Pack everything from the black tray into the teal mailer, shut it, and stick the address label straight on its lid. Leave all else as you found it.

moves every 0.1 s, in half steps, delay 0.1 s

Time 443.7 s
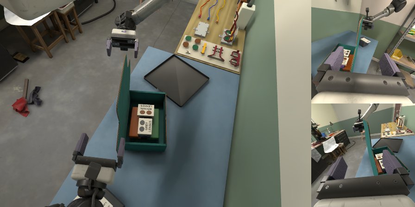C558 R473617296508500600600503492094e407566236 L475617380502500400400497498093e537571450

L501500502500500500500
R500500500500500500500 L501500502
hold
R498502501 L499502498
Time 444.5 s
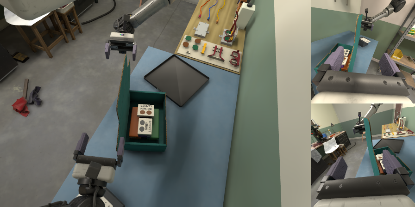C558 R472620297508500600600503492094e407567237 L474620379502500400400497498093e535572449

R494558536 L491558462
R500548533 L498548466
R517528523 L515528475
R534512511 L534512487
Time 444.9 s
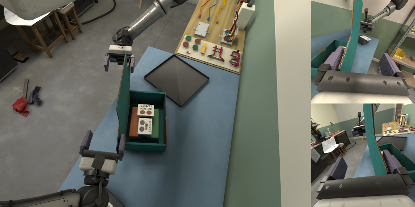C558 R471631304508500600600503492094e410574244 L473631372503500400400497497093e531579442

R546502505 L545504493e531490495
R545500506499498498500 L545502493e532490494
R543500507500496500500 L542500490500502500500
R541502512500496500500 L542500485500504500500
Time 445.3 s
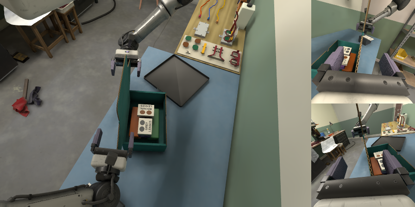C558 R479632306508500600600503492094e416577246 L480632370502500400400497498093e535578440

R540500521500494500500 L540500477500508500500
R535500532500490500500 L535500466500510500500
R528500547502486499500 L527500454498512501500
R523500551502486499500 L522500448497514499500
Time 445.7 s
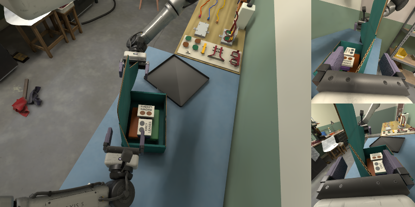C558 R487633309504500600600503496094e424580248 L488633367498501400400497502093e542576439

R510498555500488500500 L507498444499512498500
R498498558500490500500 L492498440500510500500
R487500554501492502500e512508512 L483498448499508503500
R488500541500494500500e508506507 L488500459498506501500
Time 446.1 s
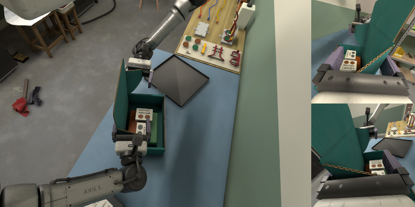C558 R490633319495500600600502505094e430583252 L490633356490500401401497510093e546577434

R494500525500496500497 L495500474500502500497
R497500512
hold
hold
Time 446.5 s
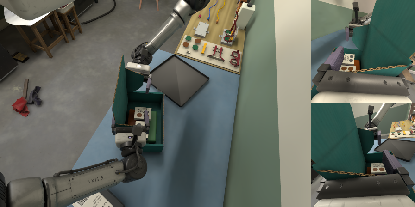C558 R488633324492500600600503508094e432584253 L489633351487500401401497513093e546579431

L499500498500500500497
hold
R498500501500500500497 L500500500500502500497
L498500501
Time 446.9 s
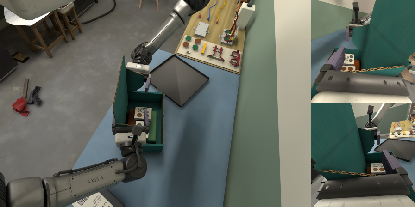C558 R488633324492500600600503508091e431584253 L489633351488500401401497512088e546579431

R501500502500500500497 L500500500500500500497
hold
R501500502500500500497 L500500500500500500497
hold
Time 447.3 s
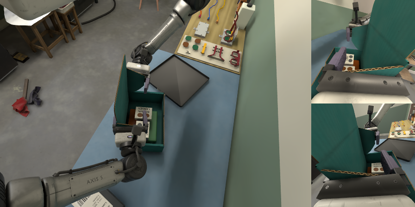C558 R488633324492500600600503508085e431584253 L489633351487500401401497513082e546579431

R500500500499500498497 L500500500500500500497
hold
R500500500500500500497
hold
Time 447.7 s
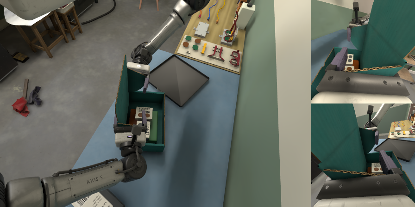C558 R488633324492500600600503508079e431584253 L489633351487500401401497513076e546579431

R501500502500500500497
hold
R501500502500500500497
hold
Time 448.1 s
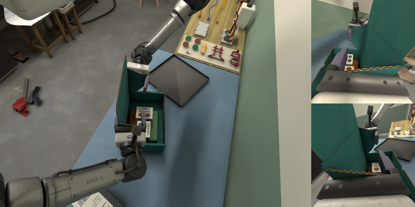C558 R488633324492500600600503508074e431584253 L489633351487500401401497513076e546579431

R501500502500500500497
hold
R498500501500500500497
hold
R500500500500500500497
hold
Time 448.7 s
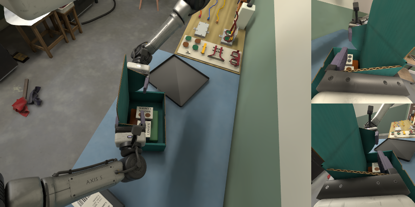C558 R488633324492500600600503508070e431584253 L489633351487500401401497513076e546579431

hold
R507502501500500504500 L505502497500500504500
R513504500501500511500 L513504499501500511500
R521508502500500520500 L521508497500500520500
R527510501501500526500 L526510499501500526500
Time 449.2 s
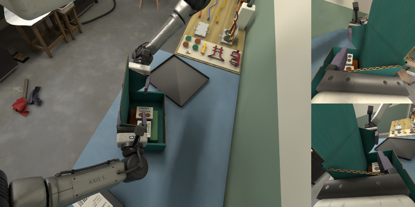C558 R490633324492499600599508508070e432584253 L490633351487499401401492513076e546579430

R529514500501500530500 L530512497501500530500
R531516501501500530500 L530514497501500530500
R529518500501500530500 L530516497501500530500
R529518500501502530500 L528518498502500532500
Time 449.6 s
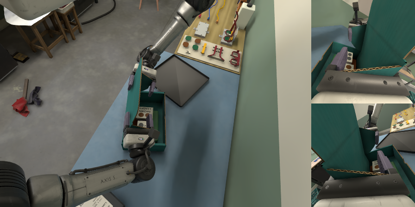C558 R495636324492497600595529508070e439585255 L496636351488497401405471513076e549578428

R527520501502500532500 L528520498502500532500
R527522501503500531500 L525522497501500530500
R525522502503500530500 L523522498501500530500
R522522501502502528500 L519522498501500530500
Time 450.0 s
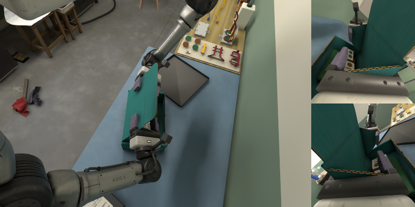C558 R501640324493495600586550509070e446587259 L502640350489494401414450513076e550579424

R518520501501502522500 L516518497502500523500e503504479
R513514500500500515500 L513512499500500515500
R507508501502500508500
L502502499501500502500
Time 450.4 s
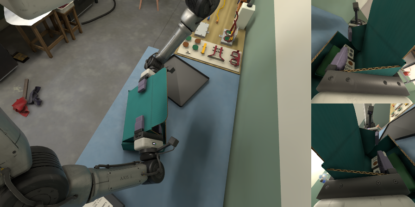C558 R504643324494494600578562509070e452587263 L505643350489493401423438513076e550580421

hold
hold
L500502515500500500514
L502504534
L505506564
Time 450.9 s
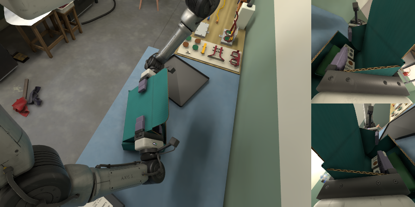C558 R504643324494493600577563509069e452587264 L505643351490493401423437512076e550580421

L509502582499500498497
L507488587502500490497
L503470573503498483497
L497450546504496474497
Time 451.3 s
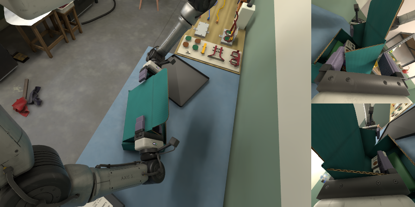C558 R504643324494493600577563509069e452587263 L506643366489494401421439512086e551576429

L492434517502496466497
L491428500504496461497
L490426498504496461500
L489426501505496463497
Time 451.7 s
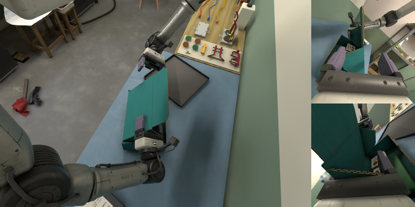C558 R504643324494493600577563509069e452587264 L505631371491499400410458508086e555567440

L488426499503496463497e510460537
L490430492503494463497
L492438477502496466500
L497462451502498479497
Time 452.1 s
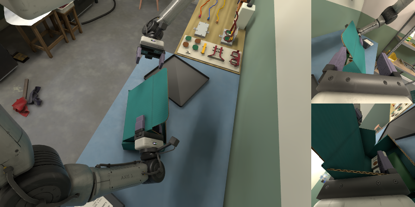C558 R504643324494493600577563509069e452587263 L503616371496504400401483504077e557559448

L502488427500500491497
L506506422499500498500
L516516438
L527528463
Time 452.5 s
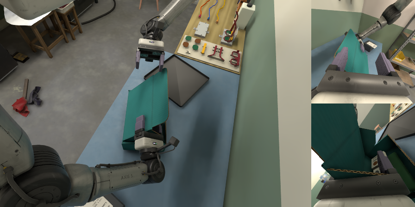C558 R504643324494493600577563509069e452588264 L503612358497505400400493503074e557561445

L532540483
L531550495
L521558497501500502497e500520471
R501498502498500496497 L506560499e493528470
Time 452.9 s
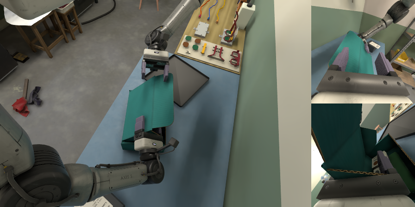C558 R504644324495492600577564509069e452588264 L509619353497505400400494503071e557564441

L491560500501500502497e485532472
L483554501
L480544500501502502497
L489528501
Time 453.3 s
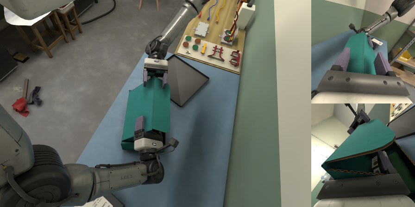C558 R504644324495492600577564509069e452588264 L509630353498505400400494502065e555570436

hold
L496504502502500504500
L496504502502500504497
hold
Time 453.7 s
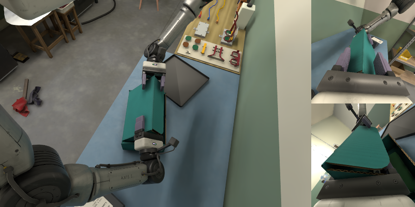C558 R504644324494493600577563509069e452588264 L508633353497505400400494502062e554572434

L496502502501500502497
hold
L496502502501502502497
hold
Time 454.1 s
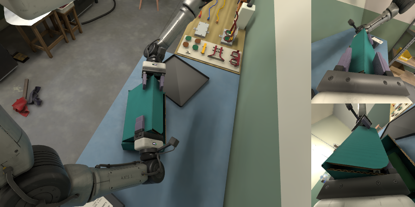C558 R504643324494493600577563509069e452588263 L508633353498505400400493502055e553572434

L498502501501502502497
hold
L498502501502500499497
hold
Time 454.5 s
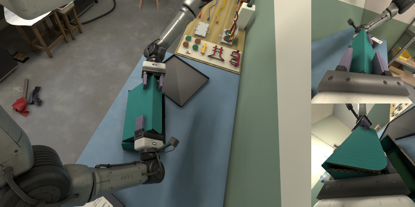C558 R504643324494493600577563509069e452588263 L507633353497505400400493502052e553572434

L501502502500500500497
hold
L501502502500500500497
hold
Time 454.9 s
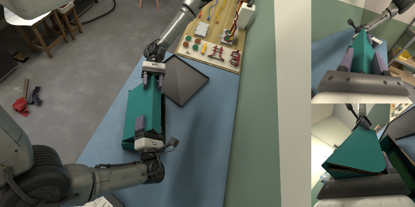C558 R504643324494493600577563509069e452588264 L507633353497505400400493503049e553572434

L500502500502500499497
hold
hold
R500500500500500500525
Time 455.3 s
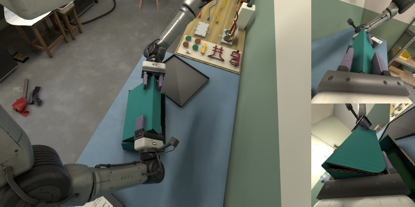C558 R504643324494493600577563509069e452588263 L507633353497505400400492503048e553572434

hold
hold
L501502502499500498497
hold
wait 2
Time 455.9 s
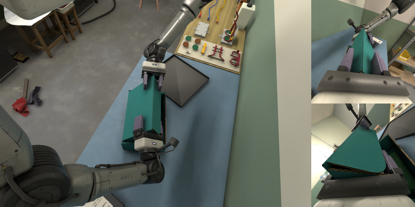C558 R504643324494493600577563509087e452588264 L507633353497505400400493503048e553572434

hold
R499500498 L500502500502500499497
R501502482
R502504462
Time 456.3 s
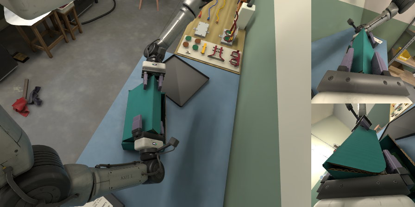C558 R504643324494493600577563509094e452588263 L507633353497505400400493503048e553572434

R504504432
R503502411500502500497 L501502502500500500500
R499486406502510504500 L505506502501500506500
R490468421506518508500 L512514501501500513500
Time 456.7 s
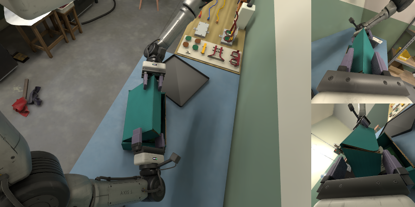C558 R505644309496493600577563508093e454586260 L507633353497505400400492503048e553572434

R479452446510528513497 L521526502502500523500
R475444465513534514500 L527536501502500532500
R471444476514536516497 L529544502501500537500
R473448479514536516500e404478469 L529546500500500539500
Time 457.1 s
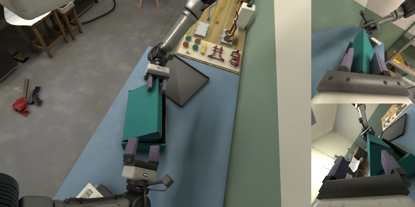C558 R501634299517487598572569497085e439582250 L512638353496505400403474503047e555572431

R473454479516536515497 L525548502502500539500
R470460478516536515500 L521546502501500537500
R468466479514536516497 L513538500503500530500
R469472481513536514500 L509528500502500519524
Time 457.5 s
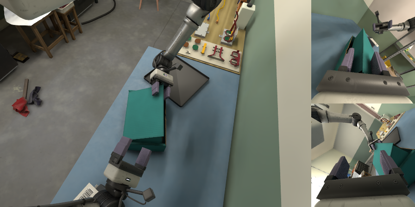C558 R495625294542481589562577487079e420578245 L517647353495504400414450503046e554576425

R469478481513536514497 L504514500502500510500
R469482481514536516500
R469488481514536516497 L500500500505502496500
R469492481513536514500 L500500500507504490500
